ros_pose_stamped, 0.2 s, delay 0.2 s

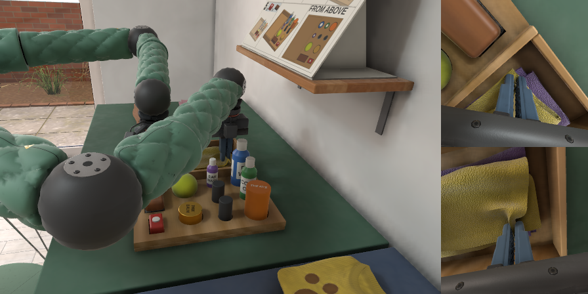R 813 -149 51, 0 0 -100, 100 1 0, 4. L 616 -172 32, 0 0 -100, -57 82 0, 5. Base. Camera 587 -893 460, 24 86 -44, 97 -25 4
right_pose: {position: {x: 0.8126, y: -0.1487, z: 0.0507}, orientation: {x: -0.702, y: -0.712, z: -0.002, w: 0.000}}
right_gripper: {position: 0.0042}
left_pose: {position: {x: 0.6164, y: -0.1725, z: 0.0325}, orientation: {x: 0.299, y: -0.954, z: -0.001, w: 0.002}}
left_gripper: {position: 0.0050}
base: {forward: 0.0000, left: 0.0000, turn_left: 0.000}

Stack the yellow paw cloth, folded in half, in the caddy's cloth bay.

right_pose: {position: {x: 0.8247, y: -0.1493, z: 0.0508}, orientation: {x: -0.699, y: -0.715, z: -0.002, w: 0.001}}
right_gripper: {position: 0.0402}
left_pose: {position: {x: 0.6157, y: -0.1725, z: 0.0298}, orientation: {x: 0.300, y: -0.954, z: -0.001, w: 0.003}}
left_gripper: {position: 0.0029}
base: {forward: 0.0000, left: 0.0001, turn_left: 0.000}
